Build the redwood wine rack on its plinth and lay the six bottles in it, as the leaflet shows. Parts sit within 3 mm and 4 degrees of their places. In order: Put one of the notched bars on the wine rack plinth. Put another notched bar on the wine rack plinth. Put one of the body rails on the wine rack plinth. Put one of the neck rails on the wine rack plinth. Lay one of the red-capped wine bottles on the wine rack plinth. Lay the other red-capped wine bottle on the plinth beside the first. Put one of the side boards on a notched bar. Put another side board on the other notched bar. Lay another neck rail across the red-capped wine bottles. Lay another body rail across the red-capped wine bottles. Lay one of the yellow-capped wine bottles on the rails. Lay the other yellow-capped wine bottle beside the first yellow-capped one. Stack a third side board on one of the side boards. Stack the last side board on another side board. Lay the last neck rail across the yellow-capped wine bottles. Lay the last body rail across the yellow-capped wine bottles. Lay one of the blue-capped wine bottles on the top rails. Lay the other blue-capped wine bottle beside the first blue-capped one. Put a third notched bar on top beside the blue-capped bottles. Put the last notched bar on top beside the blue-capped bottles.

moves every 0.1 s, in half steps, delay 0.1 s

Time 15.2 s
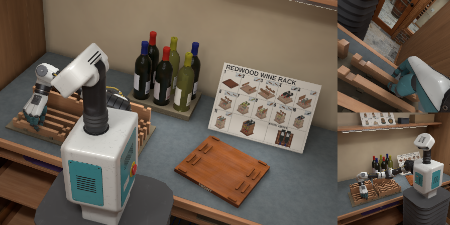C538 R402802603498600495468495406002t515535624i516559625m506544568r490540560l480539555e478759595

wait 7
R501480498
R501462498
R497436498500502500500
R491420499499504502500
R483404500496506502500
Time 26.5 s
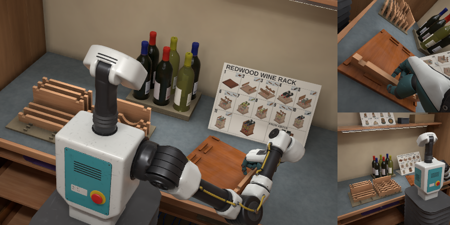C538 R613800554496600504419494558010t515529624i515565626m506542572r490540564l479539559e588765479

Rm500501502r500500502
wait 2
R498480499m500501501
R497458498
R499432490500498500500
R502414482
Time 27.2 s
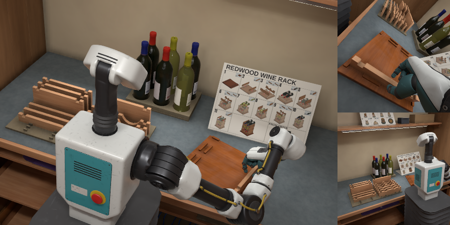C538 R613796554496600504419495558011t515529624i515565626m507543574r490540566l479539560e589764479

R507400468498498499500
R508396460498496499500
R508408462498494499500
R507424471497494501500
R504454486497496501500
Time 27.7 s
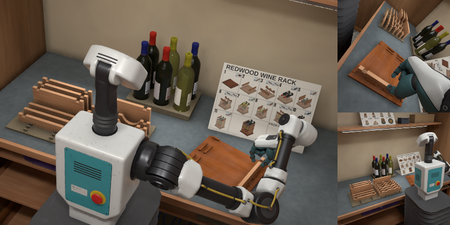C538 R615774546497600503417496556011t515529624i515565626m507543574r490540566l479539560e597753473

R502478494
hold
hold
B500500501
B500500505
B500500512
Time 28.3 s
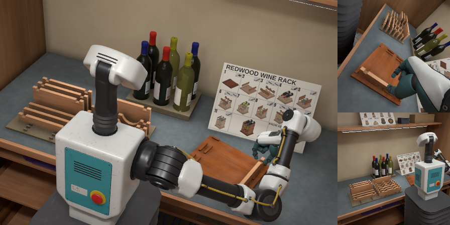C538 R616770545496600501416496554011t515529624i515565626m507543574r490540566l479539560e598750473

B500500519
B500500525
B500500532
B500500538
B500500544
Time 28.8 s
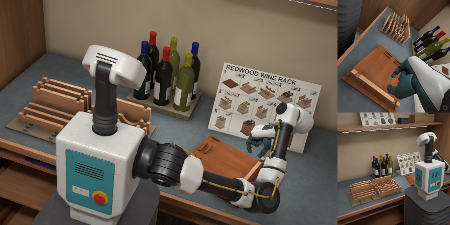C538 R611771555496600501412496548011t515529624i515565626m507543574r490540566l479539560e598750482

B500500550
B500501555
B500501561
B500500566
B500500570
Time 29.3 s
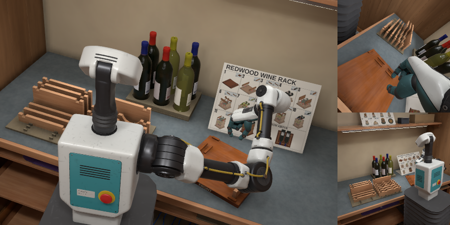C538 R594771578496600500405496531011t515529624i515565626m507543574r490540566l479539560e596750504

B501500572
B501501576
B500500581
B500500582
B500500584
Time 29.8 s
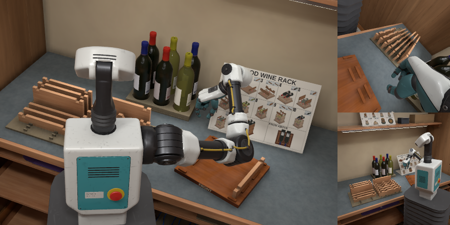C538 R563771606496600499400496505011t515529624i515565626m507543574r490540566l479539560e585750535

B500501587
B500501588
B500501589
B500500589
B500500588
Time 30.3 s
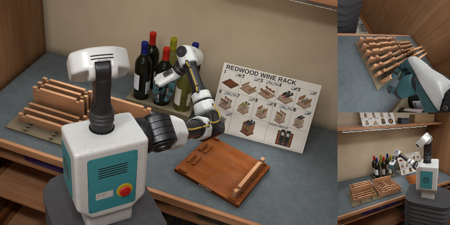C538 R520771626497600498404496473011t515529624i515565626m507543574r490540566l479539560e562750565

B500500587
B500501586
B500501584
B500501582
B500500579
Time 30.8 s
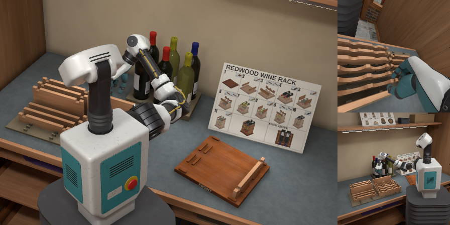C538 R472771631497600497417496444011t515529624i515565626m507543574r490540566l479539560e531750586

B500500577
B500500573
B500500568
R501496496 B501500564
B501500558
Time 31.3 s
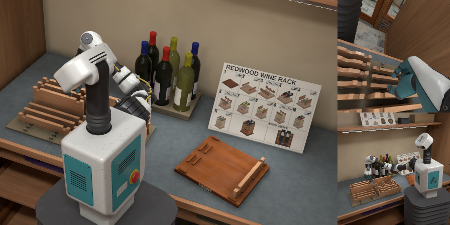C538 R431771624498600496435496424011t515529624i515565626m507543574r490540566l479539560e500750597

B500501553
B500501549
B500500543
B500500536
B500500530
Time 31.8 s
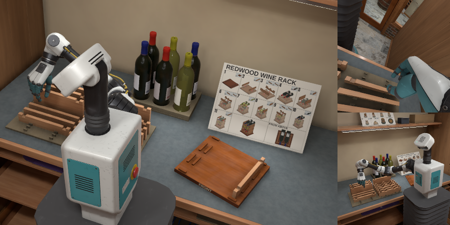C538 R404770612499600496451496413011t515529624i515565626m507543574r490540566l479539560e478750599

B500500524
B500500518
B500500511
hold
hold
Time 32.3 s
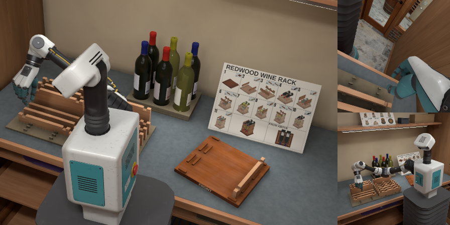C538 R394771606499600496458496409011t515529624i515565626m507543574r490540566l479539560e468750598

hold
R509508501500498500500
R516524506500496500500
R527542511500494500500
R533556515499492502500
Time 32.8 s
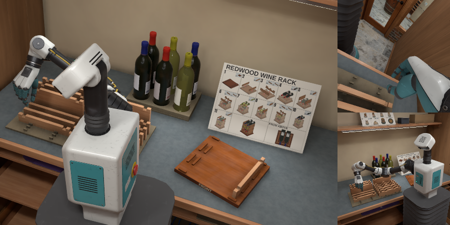C538 R395773606499600496459496409011t515529624i515565626m507543574r490540566l479539560e469751599

R539566517499492502500
R543572519499490502500
R538564518501492503500
R532550514502492501500
R520528506
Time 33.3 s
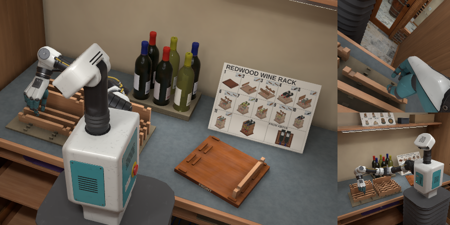C538 R403788611498600495465495406011t515529624i515565626m507543574r490540566l479539560e478751599

R507510500500498500500
hold
hold
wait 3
R501496496
hold
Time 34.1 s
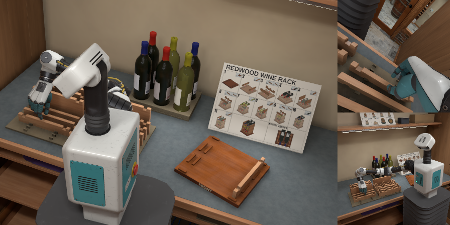C538 R405792612498600495467495406011t515529624i515565626m507543574r490540566l479539560e479752599

R501498496
R499498497
hold
hold
R501506498
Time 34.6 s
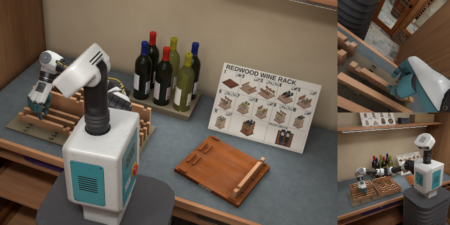C538 R405793612498600495467495406011t515529624i515565626m507543574r490540566l479539560e479752599

R503518499
R501528498
R501532498
R501530498
R502526497
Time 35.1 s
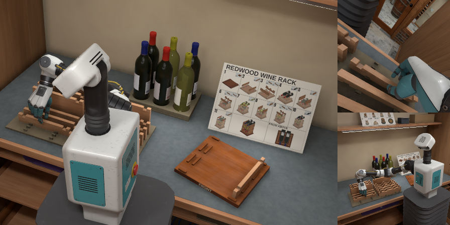C538 R405799612498600495467495406011t515529624i515565626m507543574r490540566l479539560e478755597

R502514497
hold
R501498498
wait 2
Rt500505500i501494500
hold
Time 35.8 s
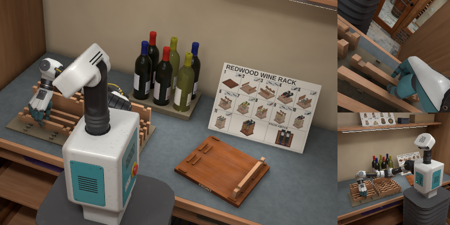C538 R405802612498600495467495406011t515529624i515565626m507543574r490540566l479539560e477757596

Rt500505500i501494500
Rt500505500i500494500
Rt500501500i500497500
Rt501505498i501494498m500500499l500500499
Rt501509497i502491496m500500497r500500497l500500497
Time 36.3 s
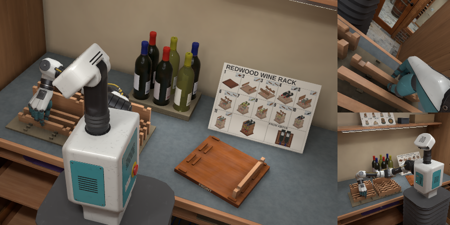C538 R405802612498600495467495406004t515532625i516559626m507544574r490540566l479539560e478757596

Rt501511496i502490496
Rt501511497m500500497
Ri501490497m500500497r500500497l501501498
Rm500500497l501501498
Rm500500497r500500497l501501498
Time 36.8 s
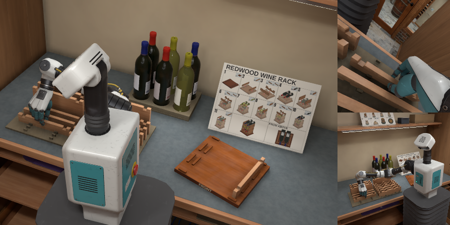C538 R405802612498600495467495406002t515534624i516558626m507544570r491540562l479540556e478757596

Rm500500497r500500497l500500498
Rl501499500
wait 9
R501480498
R501464498
R497448505500504500500
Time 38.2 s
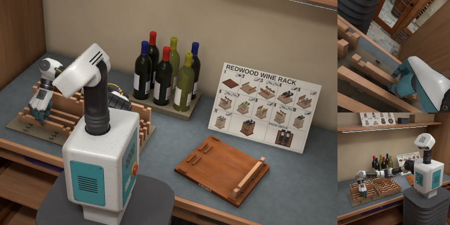C538 R405801612498600495467495406002t515534624i516558626m507544567r491540559l480539555e478756596

R490440515499510502500
R480430533498520503500
R474422545497528505500
R472416556494534506500
R473414559493536507500
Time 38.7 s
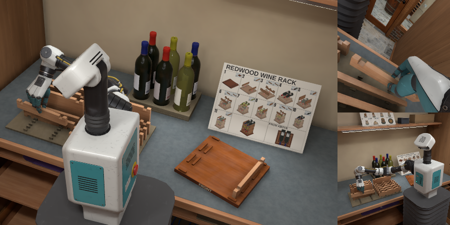C538 R402787618496600494457493410002t515534624i516558626m507544567r491540559l480539555e476750600

R477414559493536507500
R483416554496534507500
R490426544497530505500
R494440534498524503500
R498464521499514502500
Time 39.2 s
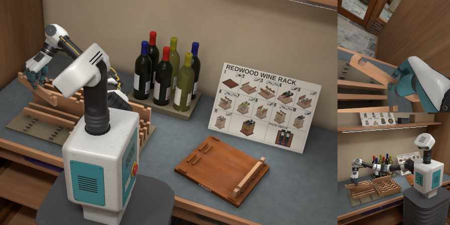C538 R396768631489599491434486426002t515534624i516558626m507544567r491540559l480539555e470742602

hold
hold
hold
B500501498
B498503492
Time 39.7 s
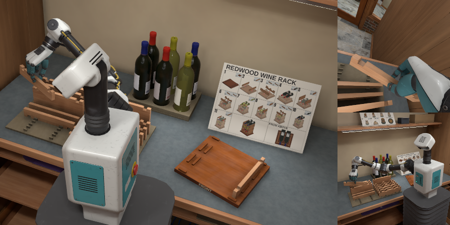C538 R395764634488599491430485430002t515534624i516558626m507544567r491540559l480539555e469740603

B496507482
B493511471
R504492493 B491515461
B489518452
B488521443
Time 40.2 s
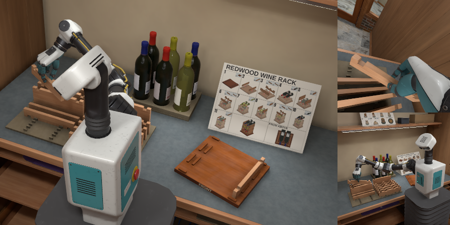C538 R409764636487599492425485436002t515534624i516558626m507544567r491540559l480539555e481740599

B487524435
B485527430
B484529425
B484531420
B484532417
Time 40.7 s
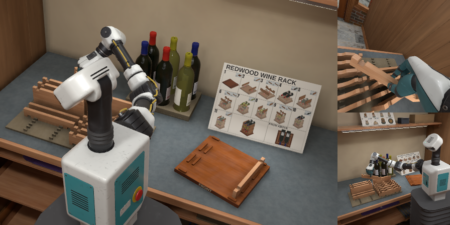C538 R450764633486599495412485455002t515534624i516558626m507544567r491540559l480539555e511740580

B483532417
B482532415
R501496496 B483532416
B483531418
B484529423
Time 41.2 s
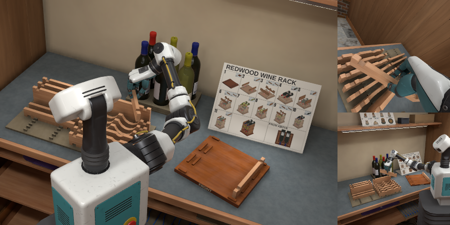C538 R502764616485599499402485484002t515534624i516558626m507544567r491540559l480539555e543740547

B485528428
B486526433
B487523440
B489519448
B491516456
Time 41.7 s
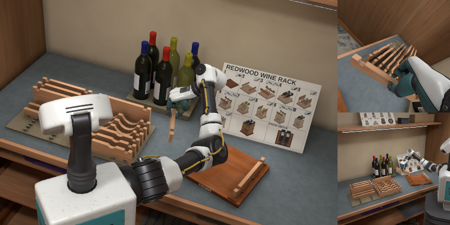C538 R538764589485599504402485509002t515534624i516558626m507544567r491540559l480539555e562740513

B493513465
B495509475
B497505486
hold
hold
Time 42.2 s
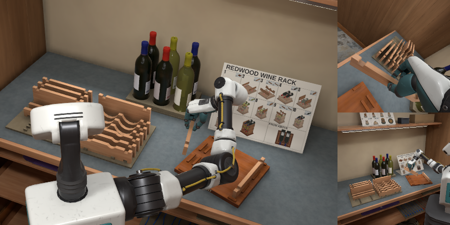C538 R553764575486599505403485520002t515534624i516558626m507544567r491540559l480539555e567740496

hold
hold
hold
hold
hold
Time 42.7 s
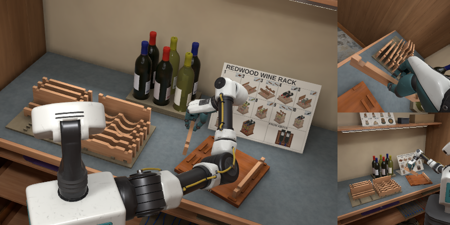C538 R553764575486599505403485520002t515534624i516558626m507544567r491540559l480539555e567740496

hold
R504508501502504501500
R513520506501510503500
R524538511501518506500
R532552517501524506500
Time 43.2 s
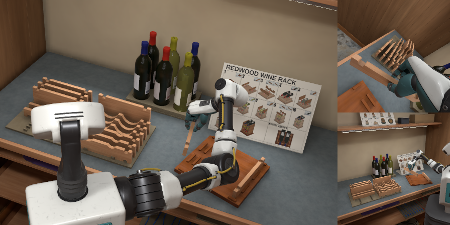C538 R554766576485599506404484523002t515534624i516558626m507544567r491540559l480539555e567740496

R540568522503528507500
R545578526503532509500
R545580526503534509500
R543574526503534509500
R534560521503528507500
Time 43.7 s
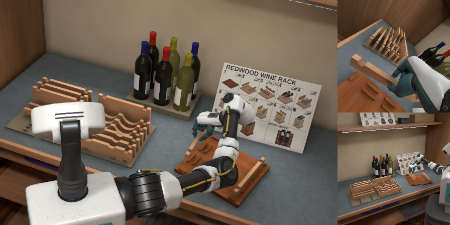C538 R563783582480597511413477544002t515534624i516558626m507544567r491540559l480539555e567743495

R526546515502522504500
R513526506502512501500
hold
R498496496
hold
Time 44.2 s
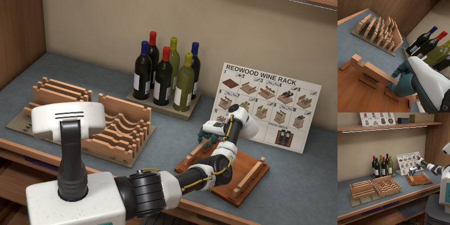C538 R569793587478596515422473556002t515534624i516558626m507544567r491540559l480539555e563744498

hold
hold
hold
hold
R497492491
hold
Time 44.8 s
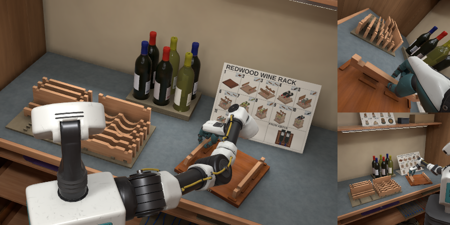C538 R569793587478596515422474556002t515534624i516558626m507544567r491540559l480539555e563744498

hold
hold
hold
R495506497500502500500
R493518496
R493522496
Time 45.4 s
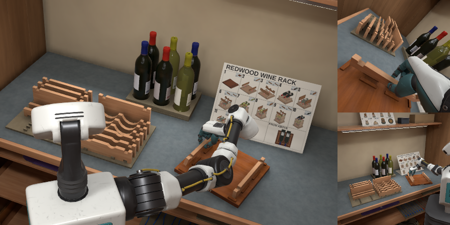C538 R569794586479596515422474557002t515534624i516558626m507544567r491540559l480539555e564745497

R496514495
R498506496
R499502494
R498500492
R499496487
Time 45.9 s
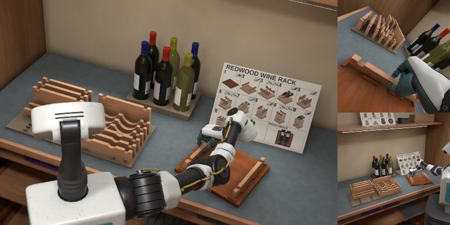C538 R569798587479596515422474557002t515534624i516558626m507544567r491540559l480539555e562745499

R497496486497500498500
R493498488494500494500
R491498496492500487500
R487500501488502482500
R486504503485500480500
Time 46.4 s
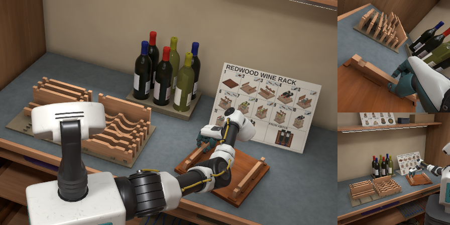C538 R569799586484598511421480558002t515534624i516558626m507544567r491540559l480539555e562747497

R485504504485500480500
R490502501490500486500
R494498498496500492500
hold
hold
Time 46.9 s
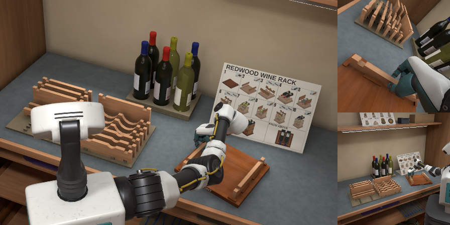C538 R567800587495600503420494559002t515534624i516558626m507544567r491540559l480539555e557748501

hold
Rt501505499i501495499l500500501
Rt499500500i500500501l500500501
Rt500498500i500502500l501500500
Rt500496500i499504499l500500499
Rt500494500i499507499m500500502r500500502l500500501
Rm500499503r500500503
Rt501498500i500504500m500498504r500500504
